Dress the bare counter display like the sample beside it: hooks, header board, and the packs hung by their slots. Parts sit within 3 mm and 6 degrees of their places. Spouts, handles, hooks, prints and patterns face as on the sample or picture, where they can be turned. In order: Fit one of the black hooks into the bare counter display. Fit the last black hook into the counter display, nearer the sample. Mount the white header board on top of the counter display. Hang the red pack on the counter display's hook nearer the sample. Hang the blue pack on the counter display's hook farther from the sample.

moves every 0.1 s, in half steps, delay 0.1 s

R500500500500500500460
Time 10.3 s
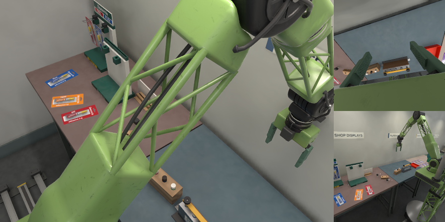C546 R598687386500600500560500420104e533537346

R496500499500500500460
R488502499500500500460
R477502494500500500460
R465502488500500500467
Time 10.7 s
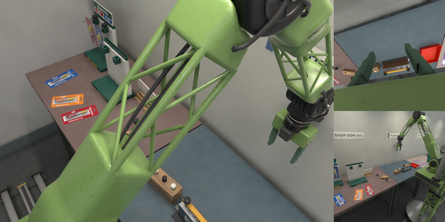C546 R596688386500600500560500420070e533537346

R457500481
R455500477
R466500479
R477500484
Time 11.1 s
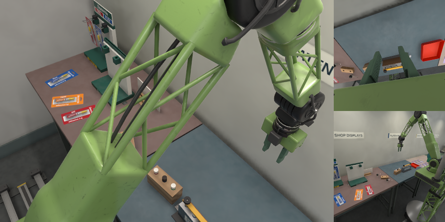C546 R587688382500600500560500420044e529533344

R488500492
hold
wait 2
B500500503
B500501510
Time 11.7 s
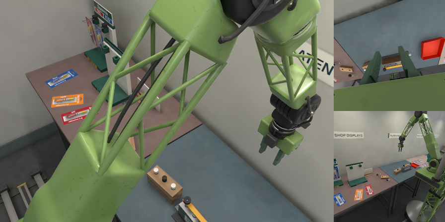C546 R585688380500600500560500420044e527531343

B500502520
B500503530
B500503540
B500504549
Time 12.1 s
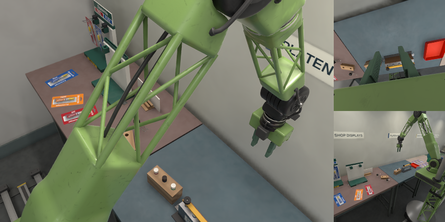C546 R579688390500600500565500424044e523531349

B501505557
B501506563
B501507569
B501507573
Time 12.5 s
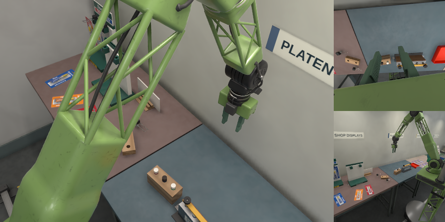C546 R557688415500600500577500436044e508532366

B502507576
B503507579
B503507580
B503507579
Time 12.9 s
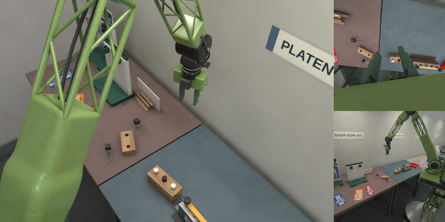C546 R515688448500600500591500458044e477532390

B503507577
B504506573
B504505569
B503504563
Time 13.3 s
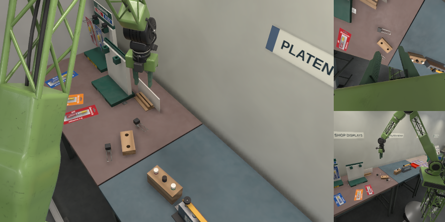C546 R477688465500600500597500477044e456532400

B503504557
B503503549
B503502540
B502502531
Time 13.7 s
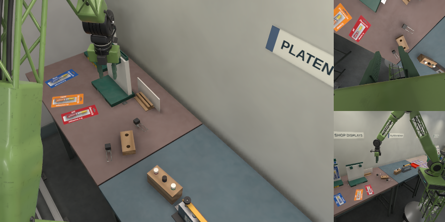C546 R443688474500600500600500495044e434531406

B502502521
B501501511
hold
hold
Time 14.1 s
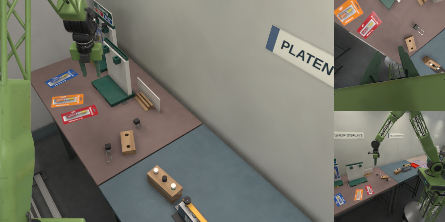C546 R429688476500600500600500502044e425532407

hold
hold
hold
R502506494
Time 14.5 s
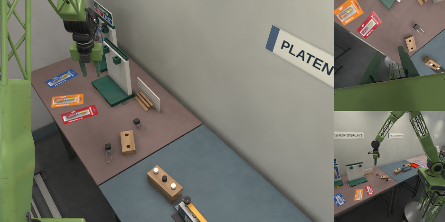C546 R429688476500600500600500502044e425531407

R505514486
R510528475500498500500
R512542465500496500500
R515558452500494500500
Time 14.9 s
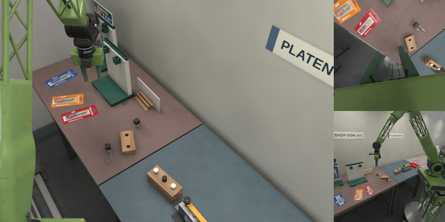C546 R431692472500600500600500503044e426532408

R517568444500492500500
R520574439500490500500
R521578437500488500500
R521576437500488500500
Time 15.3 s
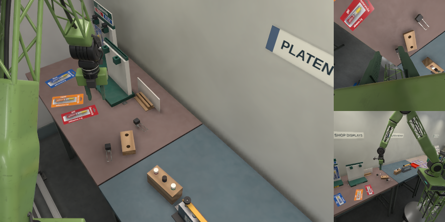C546 R435710458500600500599500511044e431539416

R521576437500488500500
R520576439500490500500
R520578439500490500500
R517576444498490499500
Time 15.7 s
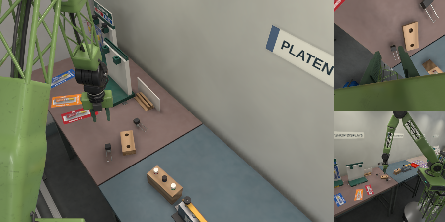C546 R439725446500600500598500518044e436546423

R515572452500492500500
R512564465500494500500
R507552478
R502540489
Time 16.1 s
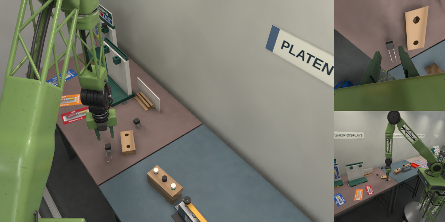C546 R443740436500600500597500523044e442559434

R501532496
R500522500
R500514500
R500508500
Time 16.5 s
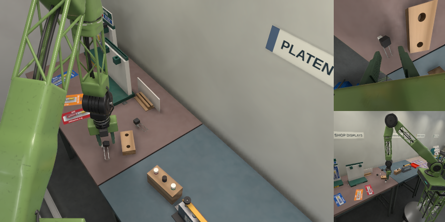C546 R443746436500600500597500524044e444567440

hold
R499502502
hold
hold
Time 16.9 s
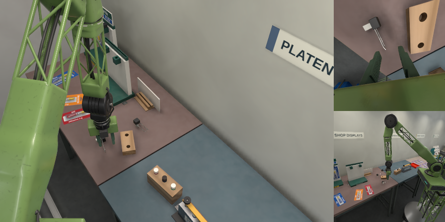C546 R443747436500600500597500523044e444568441

hold
B499499499
B494495496
B487490492
B485489491
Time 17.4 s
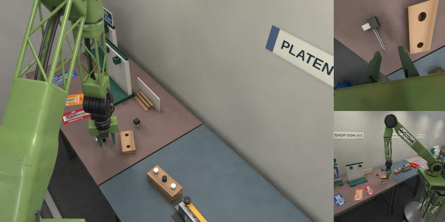C546 R444747435500600500597500523044e445568440

B491493495
R499500502
hold
hold
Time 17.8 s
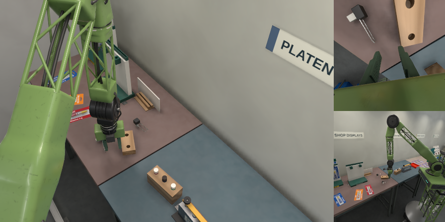C546 R450747430500600500598500521044e451568435

hold
hold
R499498504500504500500
R499498512497510501492
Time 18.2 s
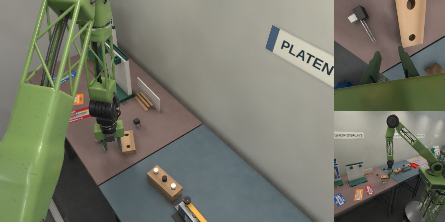C546 R450747431500600500598500521044e451568435

R499500516492520502500
R497500515484532502500
R496502519480542501500
R496504524475552498500
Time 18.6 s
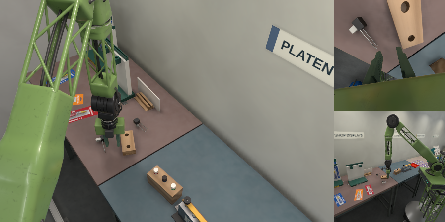C546 R449747434498600492600502502036e450568435

R497506529472556498500
R495508535473558501500
R493508539475558505500
R489508541476558510500
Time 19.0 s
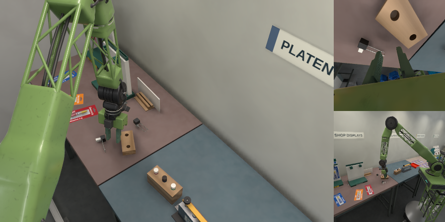C546 R448748442489595472589497455036e451574439

R485506536478556519500
R484506530479554524500
R484504528481554528500
R483502525481552531500
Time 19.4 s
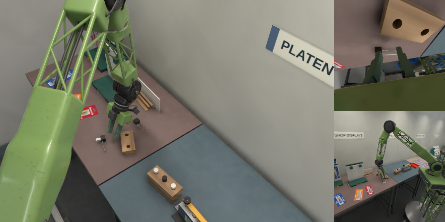C546 R445749448466588467567498426036e458580442

R486502520484546530500
R487502515486540527500
R486504510491530520500
R487508505495518514500
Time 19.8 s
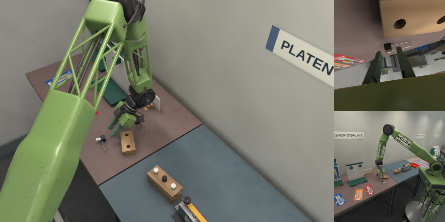C546 R441749453439574473540499408036e471589444

R488508499497508508500
R491510496
R493508495
R495506497
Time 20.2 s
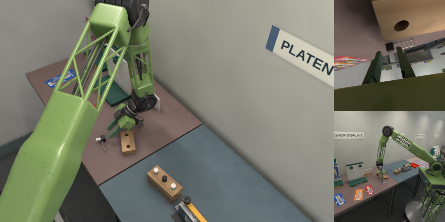C546 R439751453434571475534499406036e473594445

hold
hold
hold
R494504498
R488510497
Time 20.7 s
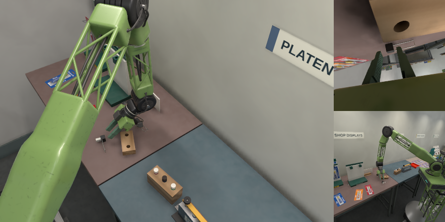C546 R438752452434571475535499406036e473594446

R481518492500498500500
R478524490
R480520491
R486514495
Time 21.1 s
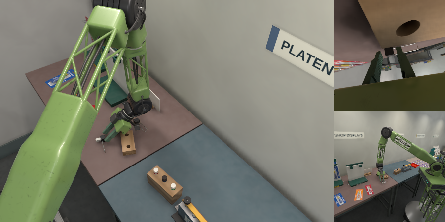C546 R434756451434571474536499407036e471597448

hold
hold
R500500500500500500464
hold
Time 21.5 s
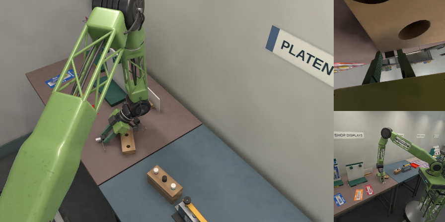C546 R433757450434571474535499406035e470598449

hold
hold
hold
hold
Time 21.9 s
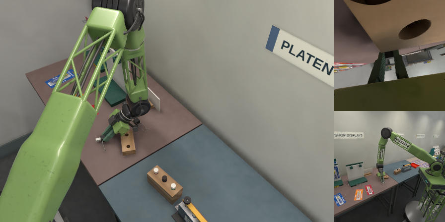C546 R433757450434571474535499406021e470598449

hold
hold
R500490500
R500480500501502498500
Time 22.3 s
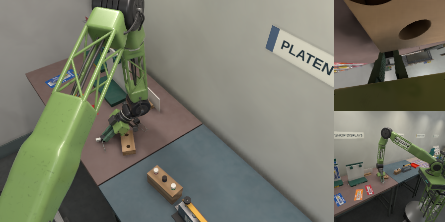C546 R433757450434571474535499406020e470598449

R499476502505506489500
R498478503510512478500
R498484503514516466500
R502492504516516455500
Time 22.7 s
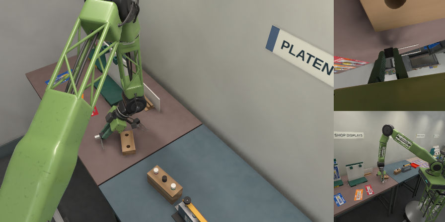C546 R433752451441579483529501404020e466590445

R505496503513516449500
R504494501510512446500
R504494501508510445500
R503494499507508444500
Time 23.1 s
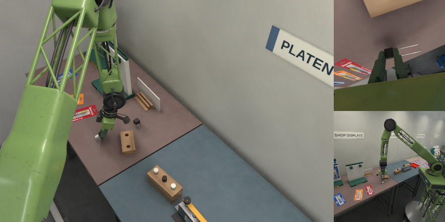C546 R434751451473596496519501402020e451577441

R502494497508506442500
R500492500511504442500
R498490499512504443500
R497490501514502444500
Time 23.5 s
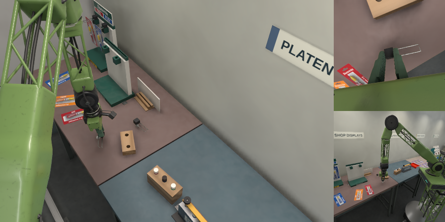C546 R434749451515599503515501401020e428572441

R498490499511502445500
R500490500508502445500
R501492498506502448500
R501496498503502456500
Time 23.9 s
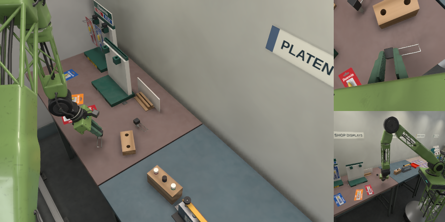C546 R435747451556582510514502401020e399579444

R500502500501502467500
R500510500500502478500
R500514500
R500514500499500497500
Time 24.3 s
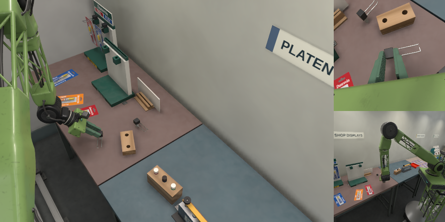C546 R435748450569571509513500401020e391586446

R500510500
R499508502
hold
R500502500
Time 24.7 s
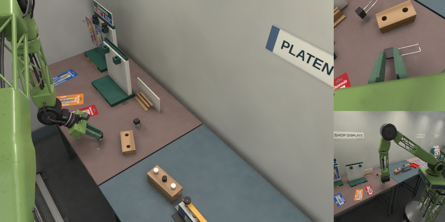C546 R435750451570571509513500401020e390589448

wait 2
R498502499
R498506499
R500508500
R500506500
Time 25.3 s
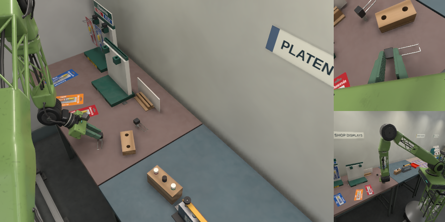C546 R434751450570571509513500401020e390590448

hold
hold
hold
R500502500500500500513
hold
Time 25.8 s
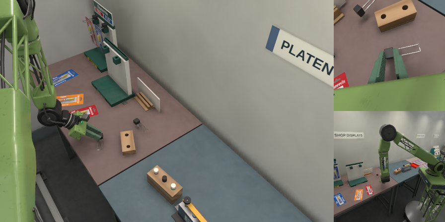C546 R434751450570571509513500401020e389591448

hold
hold
R497496501
R491490499
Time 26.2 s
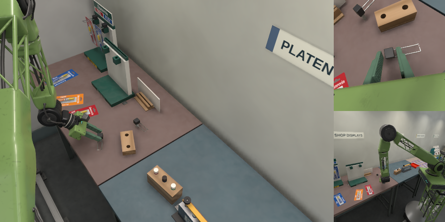C546 R434751450570571509513500401033e389591448

R484480499501498503500
R481470499501492506500
R484470502499482512510
R488480507498470521500
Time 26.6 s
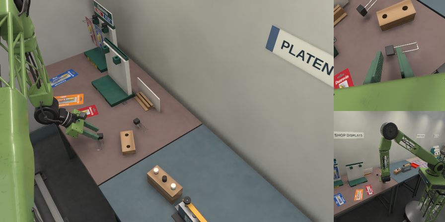C546 R431746450567573513517501402033e389583444

R493490507496464527500
R494492505496464531500
R494494505494466530500
R495494504492466529500
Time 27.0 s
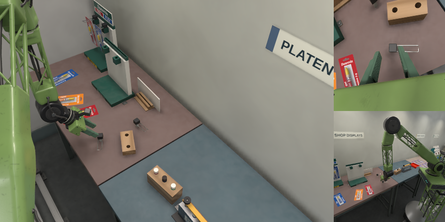C546 R429744452549584524539504408043e397576441

R496494502491466528500
R499492502491466528500
R500492500489464524500
R503490499486460520500
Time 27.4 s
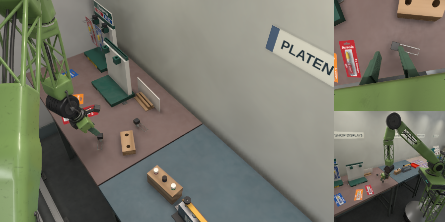C546 R428742452521594528562509422043e416567437

R503488499486456517500
R506490499483450510500
R508492498482444505500
R508494498482442498500
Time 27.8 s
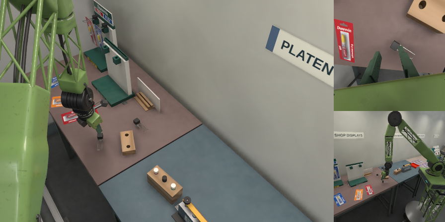C546 R429740452504598520585508448043e428562434

R508498496482442495500
R505502496483444496500
R508504496483446496500
R508508496485452497500
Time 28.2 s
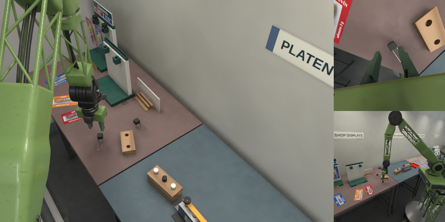C546 R431740451500600508599501489043e431562433

R503514495487462498500
R503522499491478499500
R502526501
R500522500
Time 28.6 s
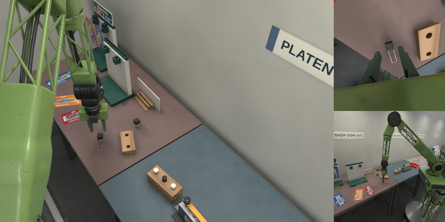C546 R432743450500600500599500512043e431565436

R500516500
R500510500
R500506500
R500502500500500500500
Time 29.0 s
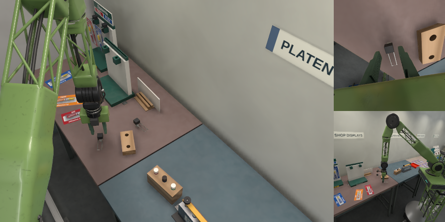C546 R432747450500600500599500512043e431568438

hold
hold
R500506500
R498516499
R500526500
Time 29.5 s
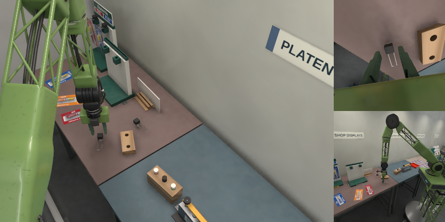C546 R432748450500600500599500512043e431570439

R500532500
R500530500
R500520500
R500510500
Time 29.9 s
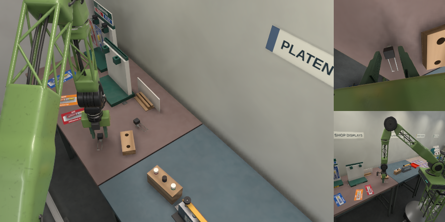C546 R432754450500600499599500512043e432575443

hold
hold
R500498500500500500460
R500500500500500500460
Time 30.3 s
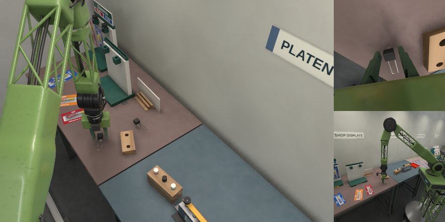C546 R432755450500600500599500512043e432576443

R500500500500500500460
hold
hold
hold
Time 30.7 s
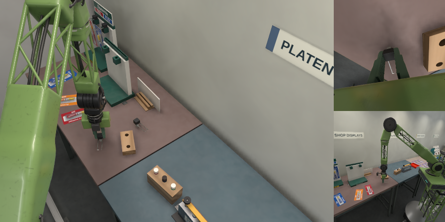C546 R432755450500600500599500512023e432576443

hold
hold
R500490500
R500476500
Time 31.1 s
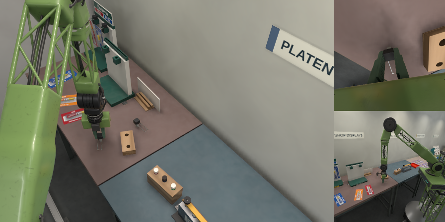C546 R432755450500600500599500512022e432576443

R501454503
R502436511500502500500
R506424531500508500500
R508422552500514500500
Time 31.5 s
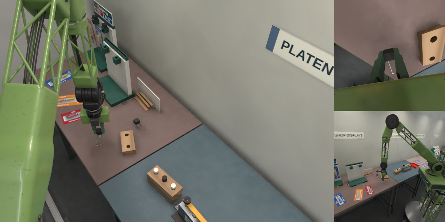C546 R432745451500600500599500512022e431567437

R512426571500524500500
R514430582500532500500
R515436588500536500500
R515438588500540500500
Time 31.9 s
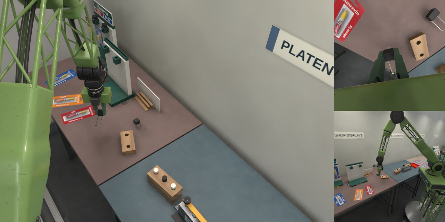C546 R435727468500600499600500491022e432555427

R516438591500542500500
R516438591500542500500
R517440589500540500500
R517440589501540498500
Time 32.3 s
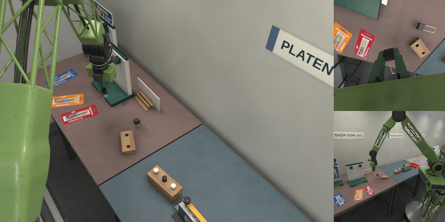C546 R438715485500600499593500464022e433553426

R517440589501542498500
R514440589500542500500
R514440589502538501500
R515440588502532501500
